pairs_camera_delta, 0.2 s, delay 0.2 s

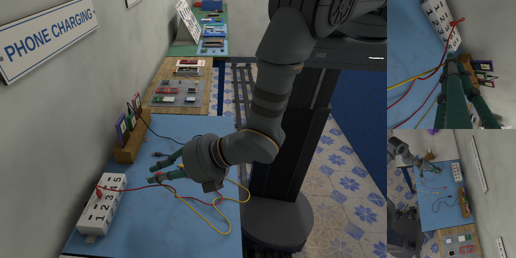R -98 121 614, -75 34 57, -66 -44 -61, 19. Base. Camera 588, -3 -79 -61

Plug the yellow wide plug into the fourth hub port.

position x=-33 y=-31 z=-18 rotation rx=-28.2 ry=+16.5 rz=+15.4 grip=-19 | base forward=+0 left=+0 turn_left=+0.0
